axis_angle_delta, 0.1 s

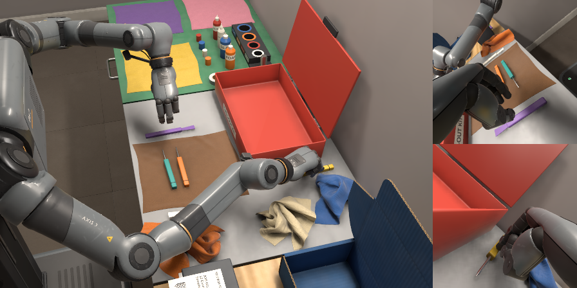R 770 -134 27, 45 14 -88, 84 26 48, 0, tips 24 44 81, 24 48 124, 6 44 75, -13 40 67. L 434 135 80, 2 -1 -100, 2 100 -1, 18, tips 17 -29 123, 25 -64 125, 6 -64 124, -13 -40 67. Base. Camera 300 -844 971, 20 67 -72, 96 -28 1

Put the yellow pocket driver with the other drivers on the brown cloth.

right position: -0.1 0.0 -0.2; thumb: 0.0 0.0 -0.1; index: 0.0 -0.1 0.0; middle: 0.0 0.0 0.0; ring: 0.0 0.0 0.0
left gripper: 1.9; thumb: 0.0 0.1 0.0; index: 0.0 0.0 0.0; middle: 0.0 0.1 0.0; ring: 0.0 0.0 -0.1
base: 0.0 0.0 0.0
